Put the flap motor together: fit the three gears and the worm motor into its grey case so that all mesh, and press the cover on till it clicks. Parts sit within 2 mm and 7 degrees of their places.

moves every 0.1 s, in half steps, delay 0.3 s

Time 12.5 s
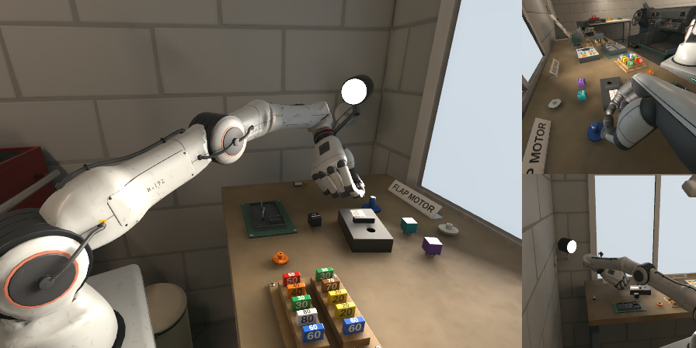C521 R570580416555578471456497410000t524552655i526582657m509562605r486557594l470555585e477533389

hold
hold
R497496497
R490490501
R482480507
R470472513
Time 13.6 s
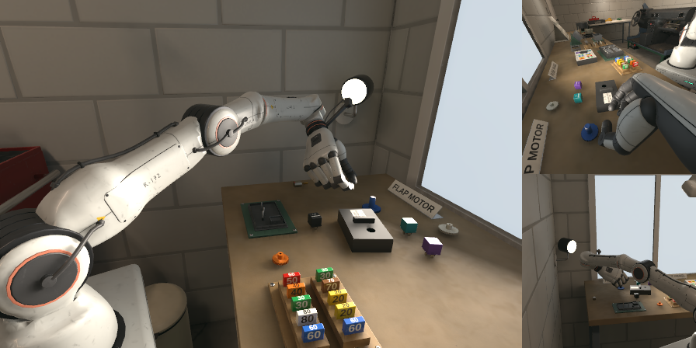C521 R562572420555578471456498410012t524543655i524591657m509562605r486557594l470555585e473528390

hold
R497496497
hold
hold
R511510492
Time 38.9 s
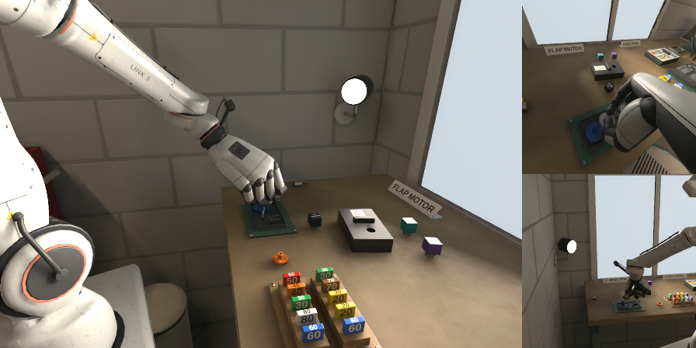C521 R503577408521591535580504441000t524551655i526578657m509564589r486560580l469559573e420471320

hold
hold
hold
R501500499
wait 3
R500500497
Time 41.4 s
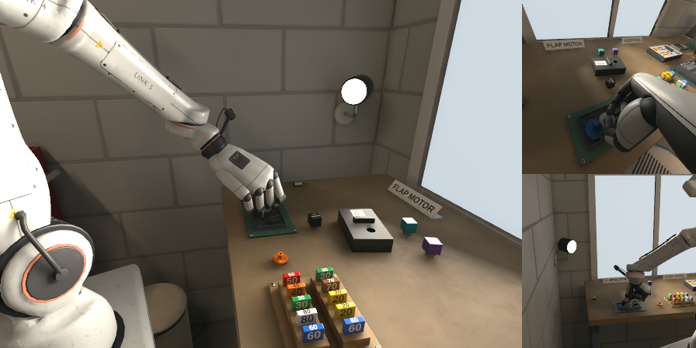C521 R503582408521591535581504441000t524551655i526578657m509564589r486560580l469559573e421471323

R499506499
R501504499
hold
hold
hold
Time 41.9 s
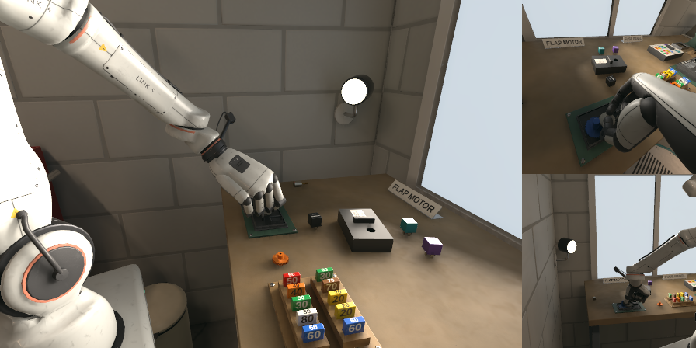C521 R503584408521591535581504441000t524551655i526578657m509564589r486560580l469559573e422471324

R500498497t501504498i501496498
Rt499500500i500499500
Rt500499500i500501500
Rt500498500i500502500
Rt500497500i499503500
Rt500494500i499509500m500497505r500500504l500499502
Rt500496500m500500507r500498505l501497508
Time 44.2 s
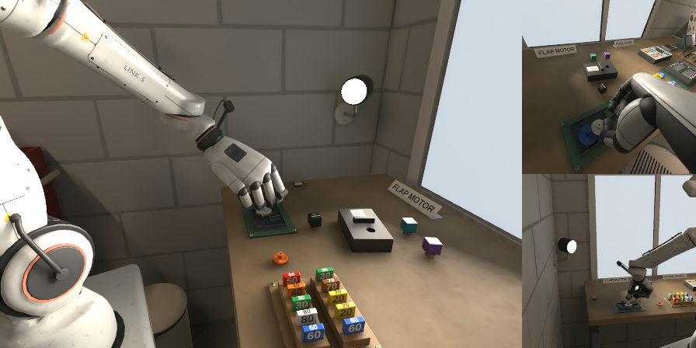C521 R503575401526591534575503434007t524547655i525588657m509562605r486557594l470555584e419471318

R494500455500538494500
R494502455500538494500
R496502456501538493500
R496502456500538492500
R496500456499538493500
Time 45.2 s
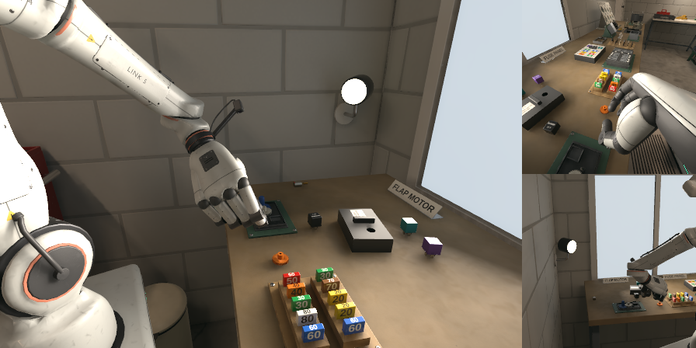C521 R501573373552585508513501401009t524545655i525588656m509562605r486557594l470555584e420471321

R499512467499520496500
R499510476499514499500
R499506484499508499500
hold
R500500497
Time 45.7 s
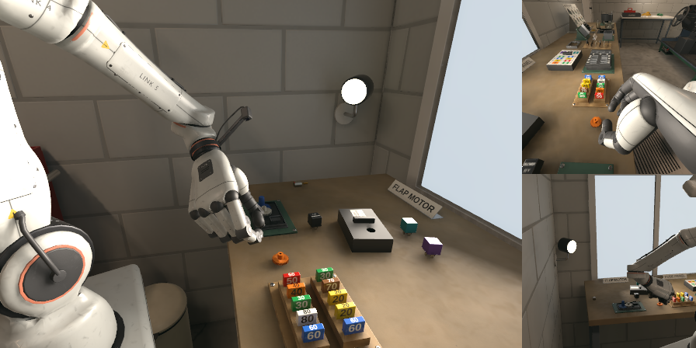C521 R501576364556583495491500400009t524545655i525588656m509562605r486557594l470555584e422471325

hold
hold
R510512499
R523524497
R530532499
R530530499
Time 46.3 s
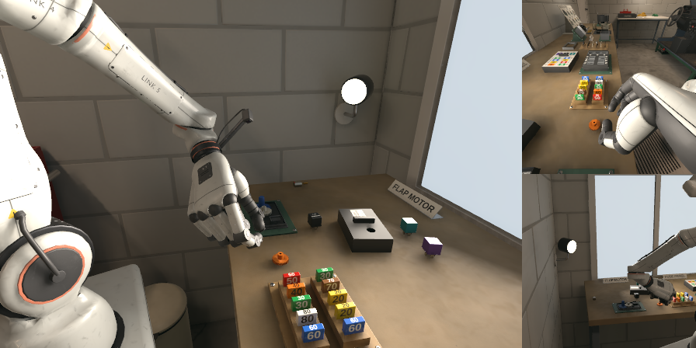C521 R501577363556583494490500401009t524545655i525588656m509562605r486557594l470555584e423471326

R525526497
R524522496t500503499i500497500
R518518496t500506499i500495500
R514514497t500505500
R508508497i500495500
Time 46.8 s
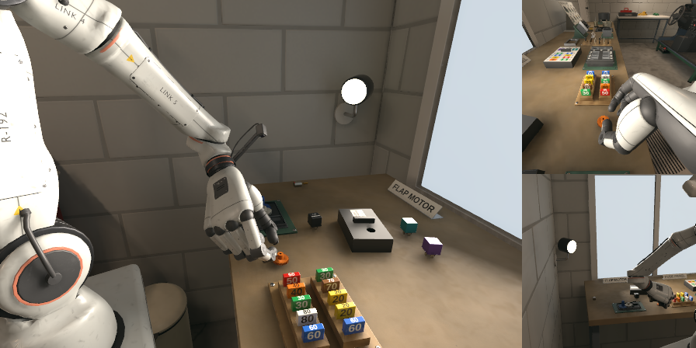C521 R509585362556583494490500401008t524545655i525588656m509562605r486557594l470555584e428471333

Rt500502500i500495500
Rt500502500i500495500
Rt500503500i501495500
Rt500504500i501495500
Rt500504500i501495500
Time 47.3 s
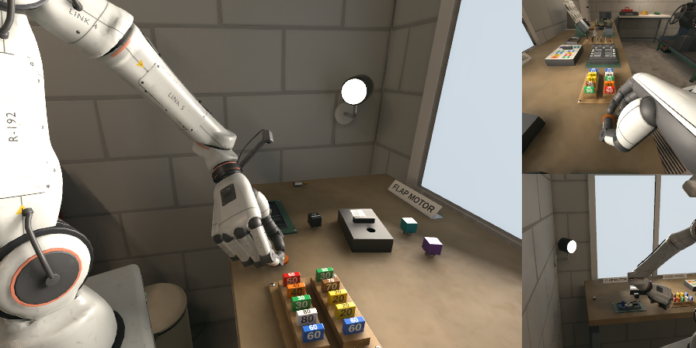C521 R511587362556583494490500401000t524551655i526581657m509562605r486557594l470555584e429472335

Rt500501499i500498498
Rt501504497i501495496m500500497r500501497l500501497
Rt501507496i501493495m500499495r500500496l501500496
Rt502508496r500500496l501501496
R499496499t501509496i501492496m500500495r500500496l501501496
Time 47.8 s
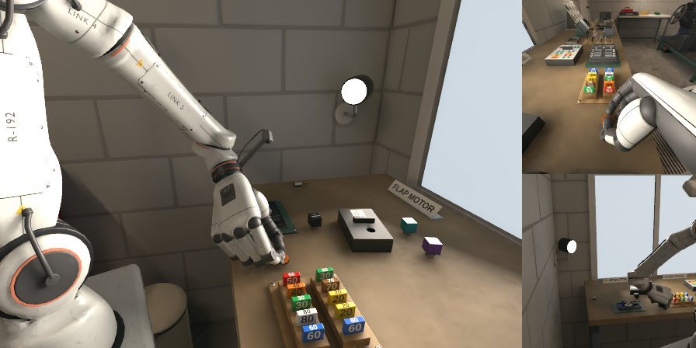C521 R511587362556583494490500401000t524552655i526578657m509562605r486557593l470556584e429472335

R500480500t502509496m500500495r500500496
R499462504r500500496l500501497
R496448524501496501500m500500496r499501496l500501497
R490444547501488501500m500500496r499501496l500501497
R486456565501478501500
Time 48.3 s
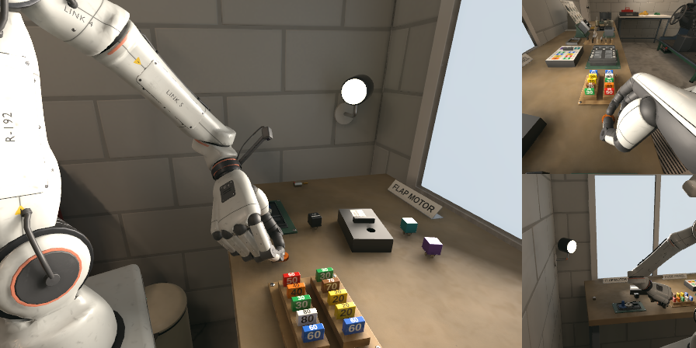C521 R511584362556583494490500401000t524552655i526578657m510561597r486557587l470557578e428472334

R484474575504470501500m500501496r500501497l500501497
R484488578504466501500
R486498574507464501500m500502498r500502498l500501498
R486500568507466501500
R487502561507468501500m500501499r499502498
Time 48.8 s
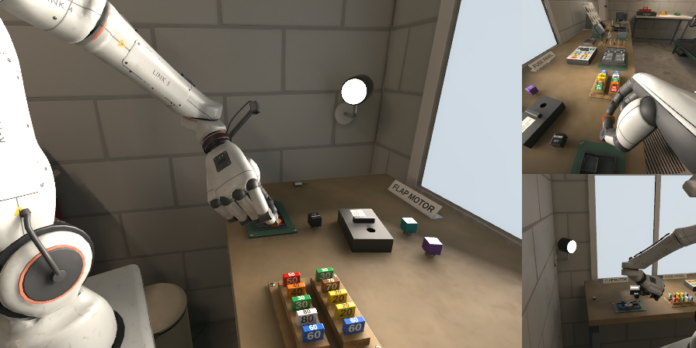C521 R507574380554584508511502401000t524552655i526578657m510562590r486558581l469559573e424471329

R490506555507472501500
R490512547506478503500
R491514537504484501500
R494512525504490501500
R497506511
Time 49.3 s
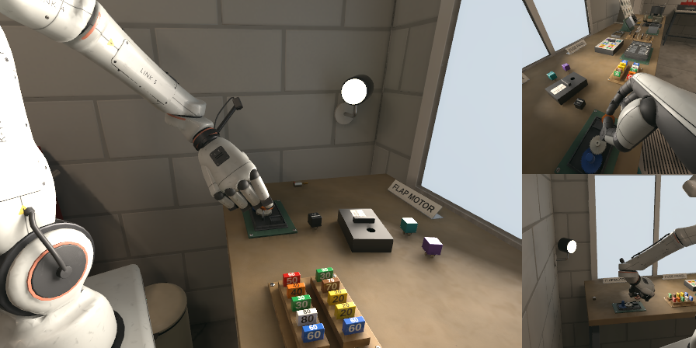C521 R503575398549583525536507407000t524551655i526578657m510564589r485560579l469559572e423471329

hold
hold
hold
R500502497
R500504497
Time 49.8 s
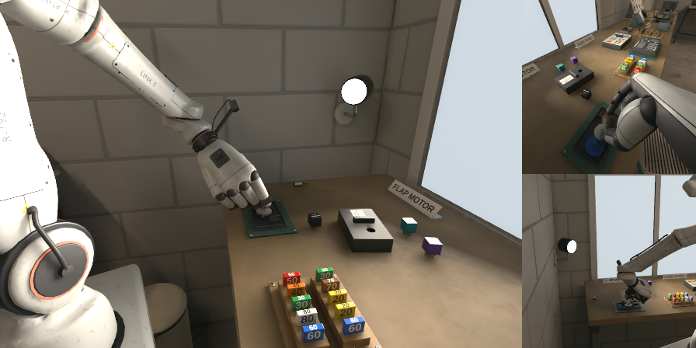C521 R502577402547583529540508409000t524551655i526578657m510564589r485560579l469559572e424471330

R500506497
R500506497
R500506497
R499504499
R499502499
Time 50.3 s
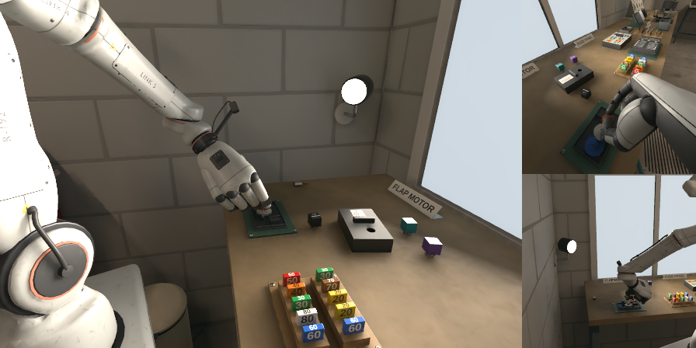C521 R502578401547583529540509409000t524551655i526578657m510564589r485560579l469559572e424471330

R501502499
R501504499
R500504497
R500506497
R501508499
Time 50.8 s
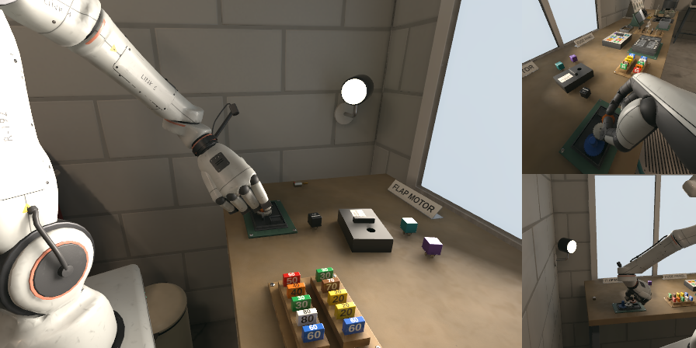C521 R502579402547583529540509409000t524551655i526578657m510564589r485560579l469559572e424471331

R500510500
R499510499
R500510497
R500510497
R500508497
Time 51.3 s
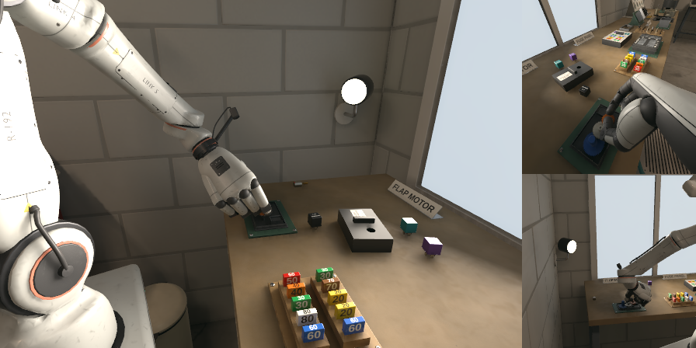C521 R502582402547583529540509409000t524551655i526578657m510564589r485560579l469559572e425471332

hold
Rt501509495i501493497r500501500
hold
hold
Rt500505498i500497499
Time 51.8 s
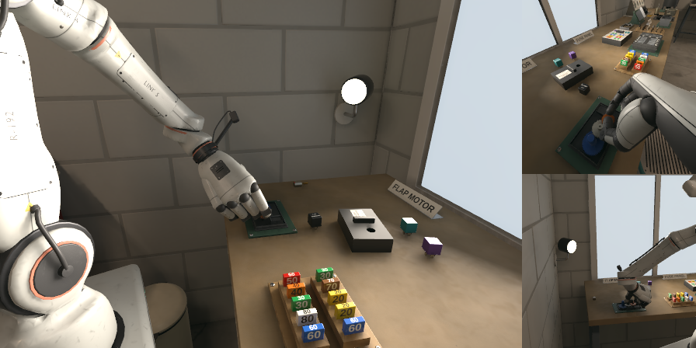C521 R502583401547583529540509409000t525551655i526578657m510564589r485560580l469559572e425471333

Rt500501500i500500499r500499500
R501498499t500499500i500501500
Rt500498500i500502500
Rt500497500i500503500
Rt500494500i499508500m500499506r500498503l501498504
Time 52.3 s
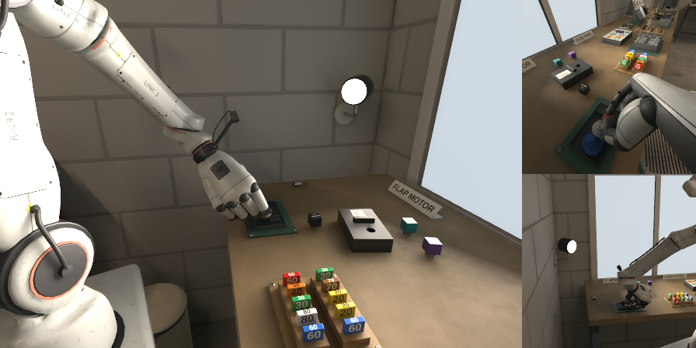C521 R502583401547583529540509409000t524551655i526578657m510564589r486560580l469559572e425471333

Rt500496500m500499508r500498509l500498504
Rt500498499i499505500m499499508l501497508
Rm499500509r500499504l500499505
Rm499500507r500500503l500500504
Rm500499505r500500503l501500502
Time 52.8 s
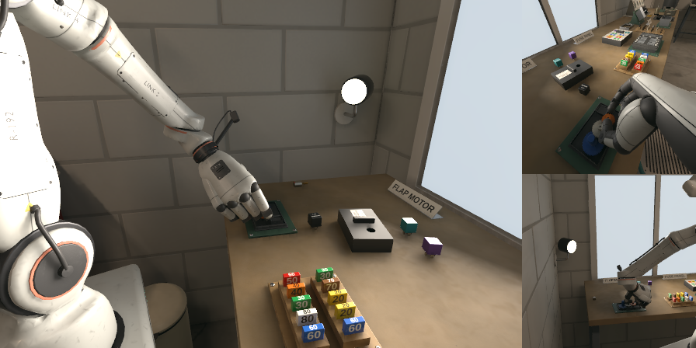C521 R503583401547583529540509409007t524546655i525586657m509562597r486558587l469557577e425471333

R499500499t500501500m500500503r500500503l501500502
Rr500500503l501500502
Rr500500503l500500502
hold
R501488499m500500501l501499501
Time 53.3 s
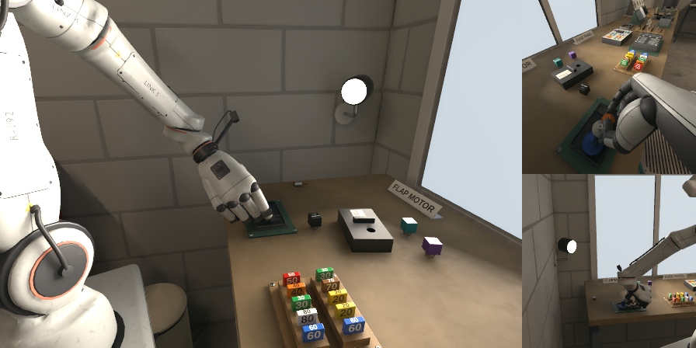C521 R502583401547583529540509409007t524546655i525587657m509561604r486557592l470556582e425471333

R500472500497500500500l501499501
R506464517494500500500
R515470547494502503500
R527482572493504507500t500494500i500505499
R532492589491506511500
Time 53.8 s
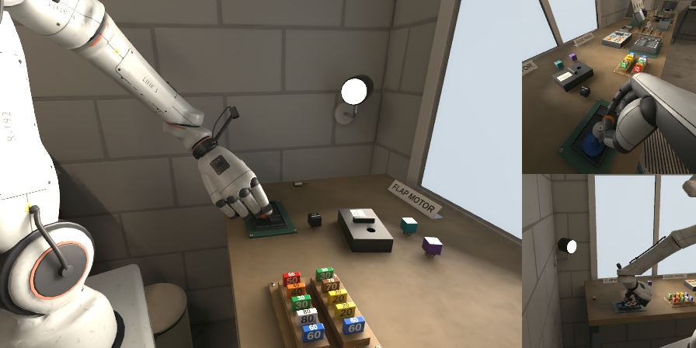C521 R502580402547584528540507409007t524547655i525587657m509561605r486557594l470555584e425471332

R535498598491508514500i499504500
R538500600491510517500t500499500
R535500595491510517500
R534498591491508517500
R532498586493508516500
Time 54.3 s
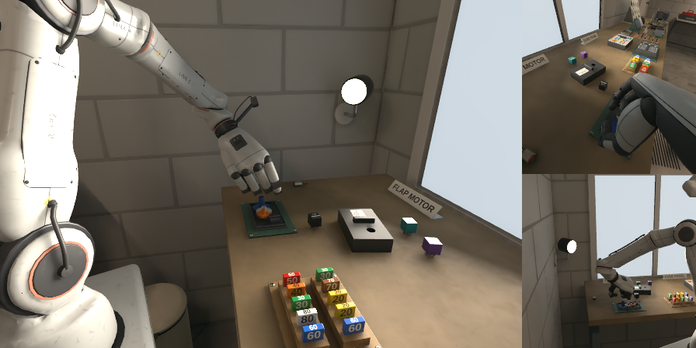C521 R511576426538591516533503406015t524541654i524592657m509562605r486557594l470555585e435478358

R532502578496508513500
R528504571497506511500
R524508561499504510500
R520512551500502508500
R515512538501502504500
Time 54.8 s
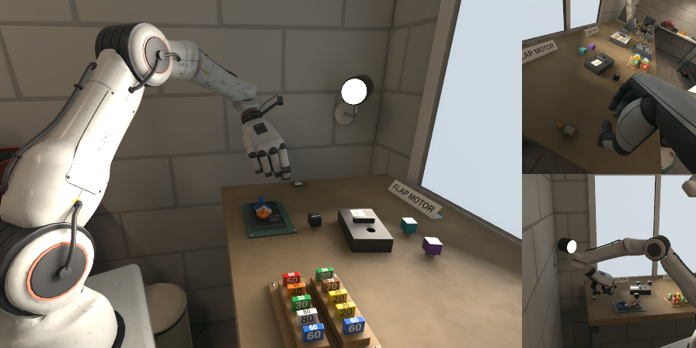C521 R518577448525597506524499403015t524541655i524592657m509562605r486557594l470555585e448498383

R511508525501502501500
R506502511
hold
R500496497
hold
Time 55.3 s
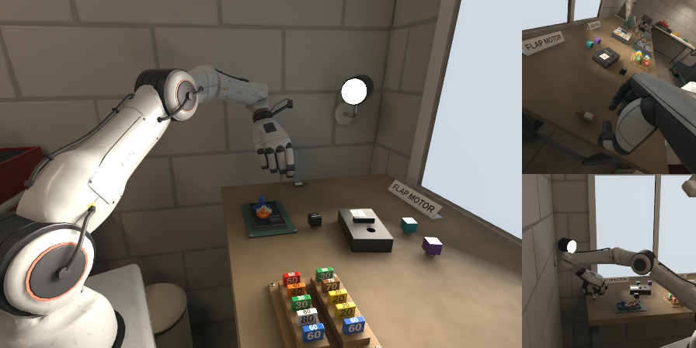C521 R522580458520598504522499402015t524541655i524592657m509562605r486557594l470555585e453512393

R501500499
R508508500
R517516500501498501500
R524522501
R524522501
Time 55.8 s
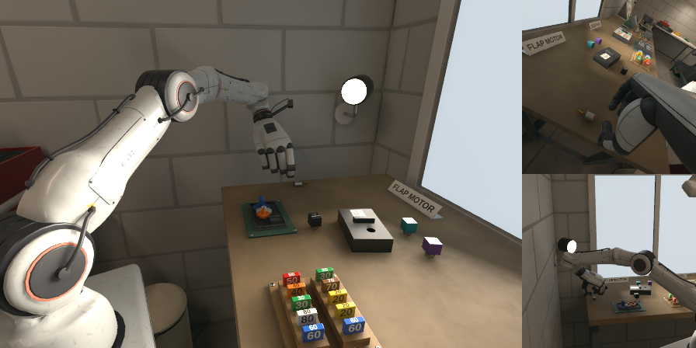C521 R522581458521598505522500402015t524541655i524592657m509562605r486557594l470555585e453513393

R520524503
R520520503501498499500t500503500i500497500
R516516501t500506500i501495500
R513512501t500505500i501495500
R507506499i501495500
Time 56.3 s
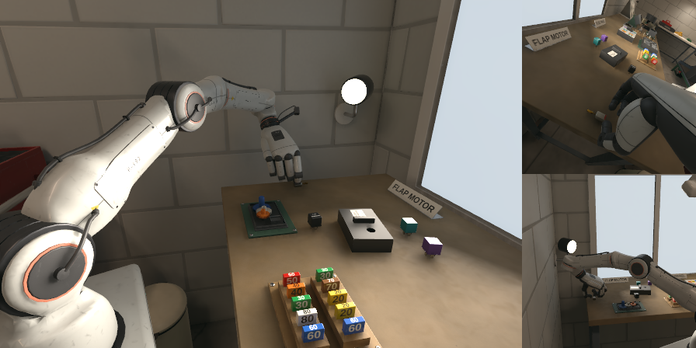C521 R528587459520598505523500403014t524541655i524592657m509562605r486557594l470555585e456517395

R503502497500500500500t500501500i500495500
Rt500502500i500495500
Rt500503500i500494500
Rt500503500i501494500
Rt500500499i500498499
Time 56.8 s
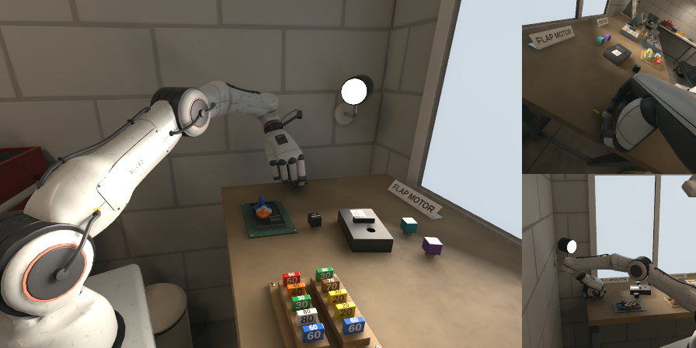C521 R531589460520598505524500403004t524547655i525584657m509561605r486557594l470555585e458521396

Rt501503498i501496497m500500498r500500498l500501498
Rt501506497i501494496m500499495r500500496l501500496
Rt501508497i501493496r500500496l501501496
Rt500509496i501492496m500500495r500500496l501501496
Rt501509496m500500495r500500496l501501496
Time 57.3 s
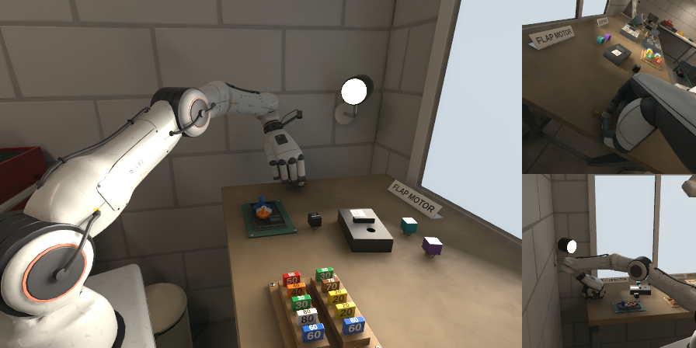C521 R531589460520598505524500403004t525547655i526582657m509561604r486557593l470556583e458520396

Rr500500496
Rm500500496r500501496l500501497
Rm500500496r500501496l500501497
R497496497
Rm500501496r499501496l500501497
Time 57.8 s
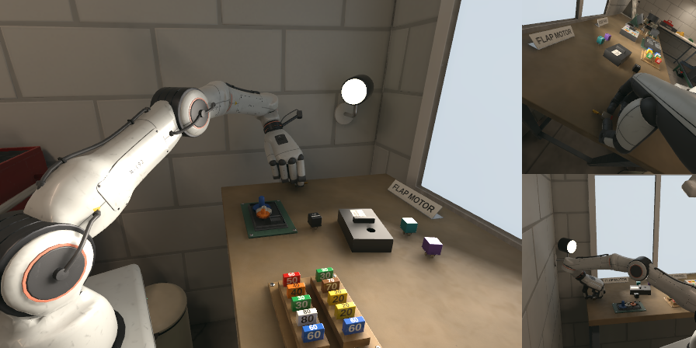C521 R531589460520598505524500403003t525547655i525582657m509561596r486557586l470557577e458520396

R499496496
hold
Rm500502498r500502498l500501499
hold
R499490499
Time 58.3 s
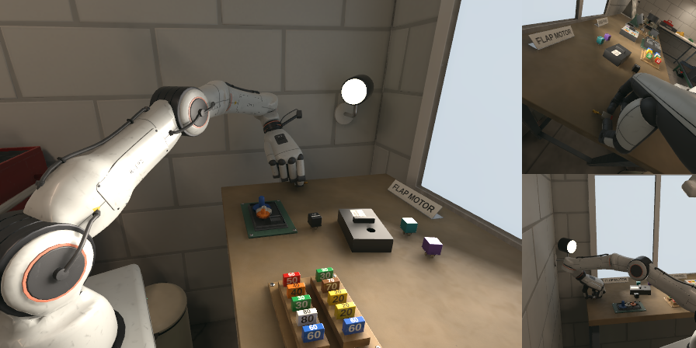C521 R530589460520598505524500403004t525547655i525582657m509562590r486559581l469559573e458520396

R499472496
R499456490500494500500
R494448477500482500500
R489452466500472500500
R487456459500468500500
R489462458500466500500
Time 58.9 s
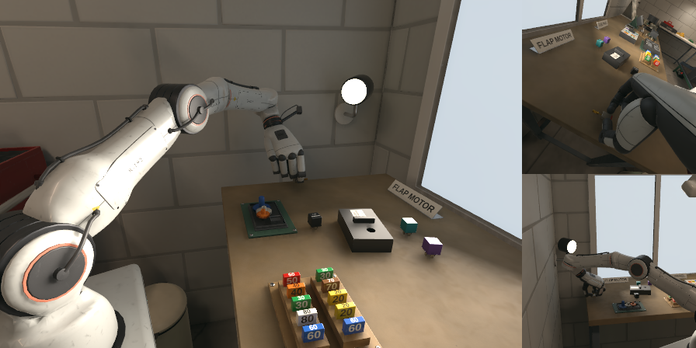C521 R530584459520598506525500403005t525547655i525582657m509564589r486560579l469560572e457517395

R487466459500464500500
R487474462500464500500
R490482467500464500500
R493488470500464500500
R494492472500466500500
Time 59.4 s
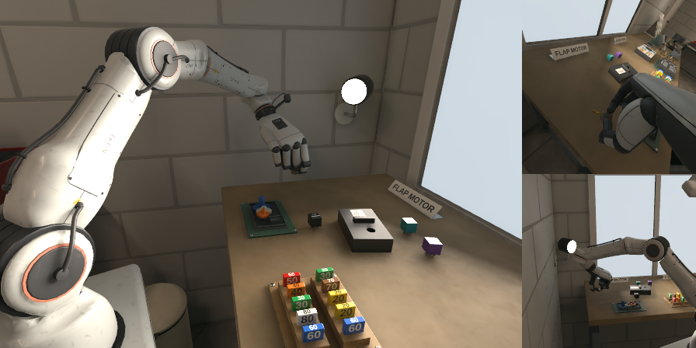C521 R527573449517598512556501417005t525547655i525582657m509564589r486560579l469560572e447490374

R493494473500466500500
R492496475500464500500
R492496475500464500500
R494496475500466500500
R494496475500466500500
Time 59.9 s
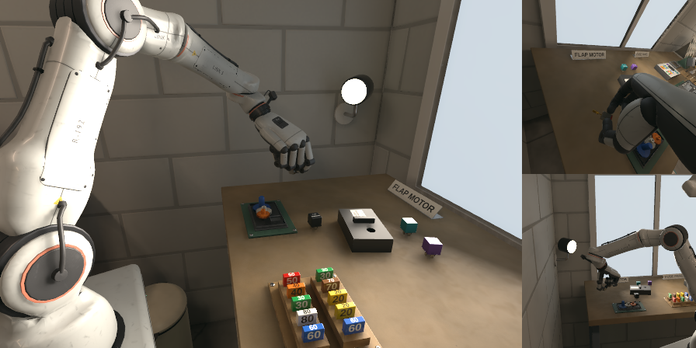C521 R525572442512598517581500441005t525547655i525582657m509564589r486560579l469560572e440479358

R493498473501464501500
R493498473501464501500
R494496475500464500500
R496496476501466499500
R496496476501466501500
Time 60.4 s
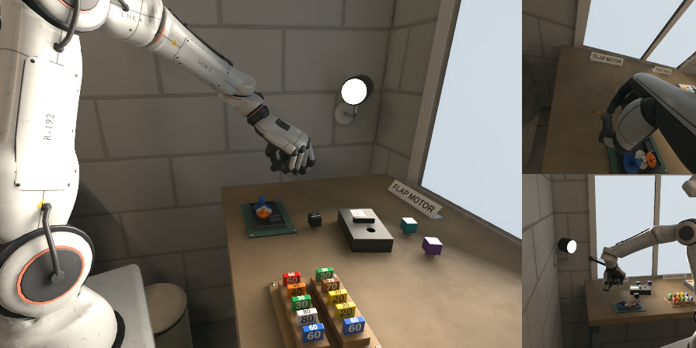C521 R523572436505598520596500472005t525547655i525582657m509564589r486560579l469560572e435474345

R494498475501464501500
R494498475501464501500
R493498476501464501500
R494498477501464501500
R494498477501466501500
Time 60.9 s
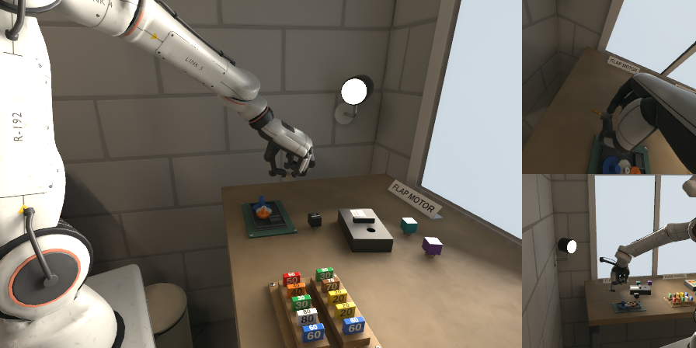C521 R521572430498598520600500506005t525547655i525582657m509564589r486560579l469560572e430472334

R494496477501468501500
R494498477501468501500
R496498479501468501500
R494498480501468501500
R493498479501466501500
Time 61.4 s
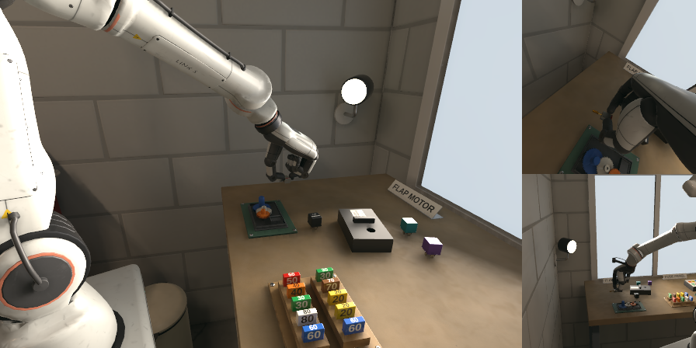C521 R519572425492598519594501535005t525547655i525582657m509564589r486560579l469560572e427471330

R493498479501466501500
R493498479501464501500
R493498479501464501500
R493498479501464501500
R493498479501462501500
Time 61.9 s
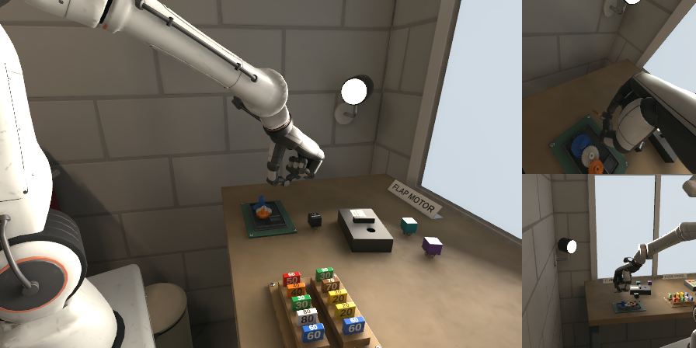C521 R517571419487598515577501564005t525547655i525582657m509564589r486560579l469560572e427471328

R493498479501462501500
R494498477501464501500
R494498477501464501500
R493500479500464503500
R493504479500464503500
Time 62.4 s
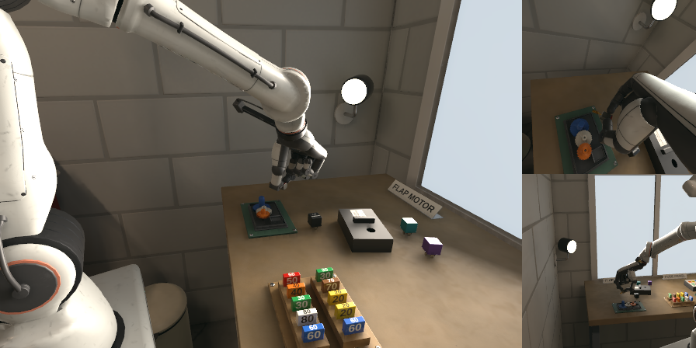C521 R515571413483598510550500586005t525547655i525582657m509564589r486560579l469560572e431471330

R492506477500464503500
R492512475499462501500
R492518475499462501500
R492524475499466501500
R492530475500468503500
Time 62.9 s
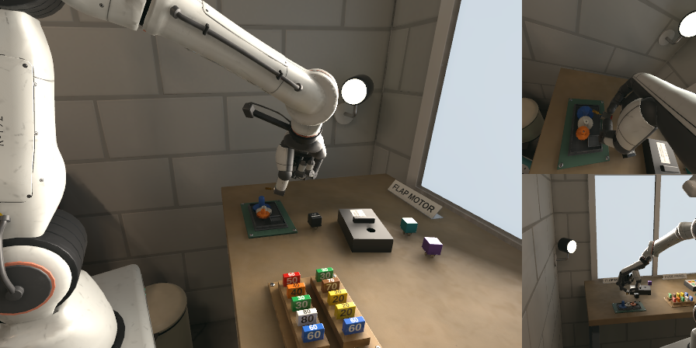C521 R513572407480598504519500598005t525547655i525582657m509564589r486560579l469560572e439473332

R492530477500472503500
R492526480499476501500
R493518484500482500500
R496512490500488500500
R497506494
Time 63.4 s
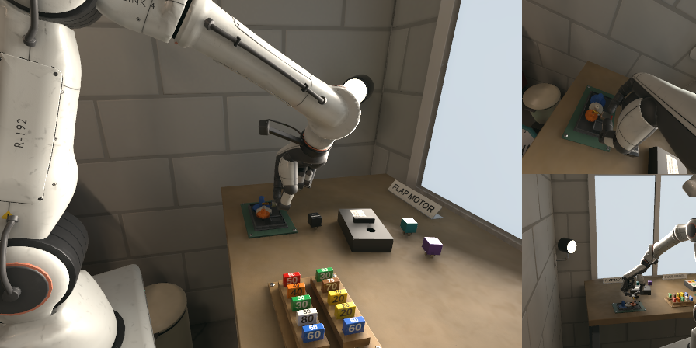C521 R512579401480598498489500599005t525547655i525582657m509564589r486560579l469560572e448475335

hold
hold
hold
hold
hold
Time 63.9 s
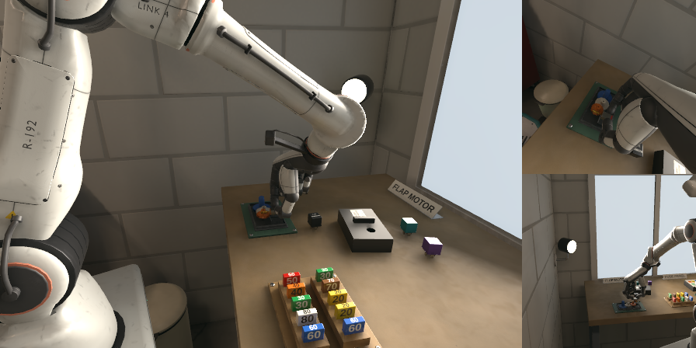C521 R511582399480598496482500598005t525547655i525582657m509564589r486560579l469560572e449476336

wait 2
R499500499499500501500
R500500500496498501500
R501500501494498500500
R503500500494498500500t500510495i501493497r499501500
R501502499496500501500
R499506499
R499508499
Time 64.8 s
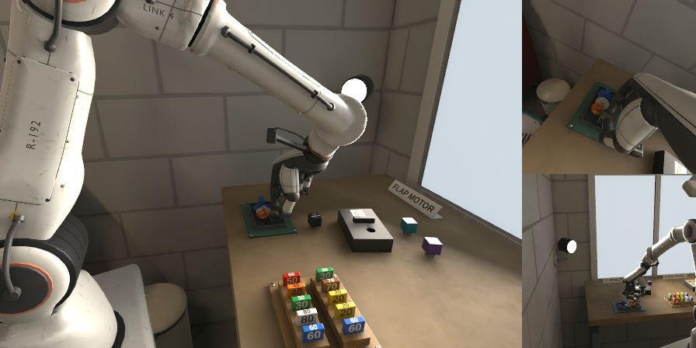C521 R511582399479597492481504598005t524547655i525582657m509564589r486560579l469560572e451476337

R499508499
R499508499
R499508499
R499508499t502509497i502492496
R499508499
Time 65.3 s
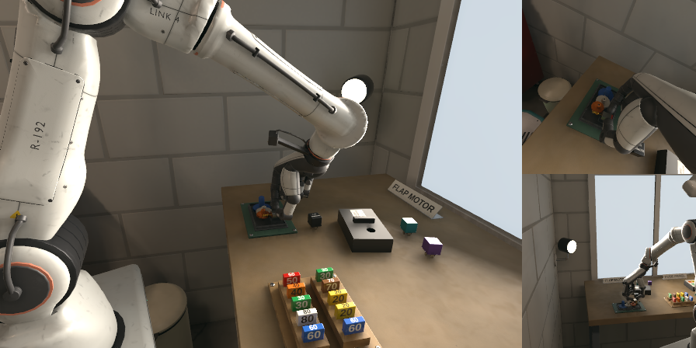C521 R511585399478597491481504598004t524548654i525583658m509564589r485561580l469560572e452477337

R499506499
R499498499
hold
hold
hold
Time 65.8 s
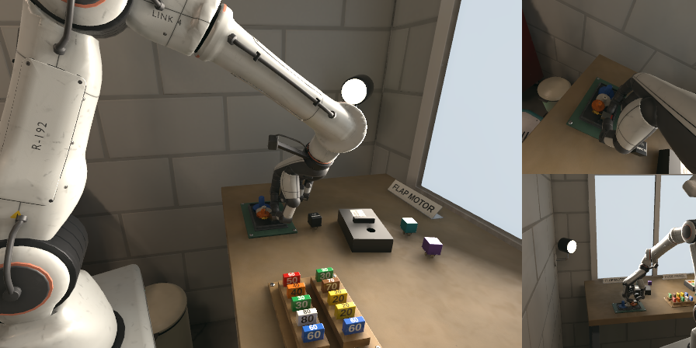C521 R511586399479597492481504598004t525548655i526583658m509564589r485561580l469560572e452477338

hold
hold
R499496499
R499494499
R499492499
R500494500499504501500
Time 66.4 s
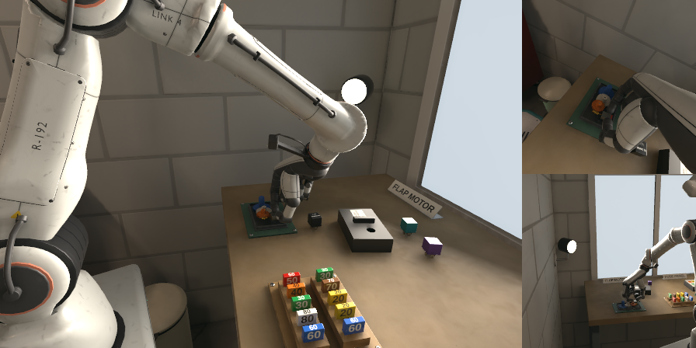C521 R511586399478597491481504598004t525548655i526583658m509564589r485561580l469560572e452477337

R500498500497506503500
R499502499
R499506499
R499508499
R499506499
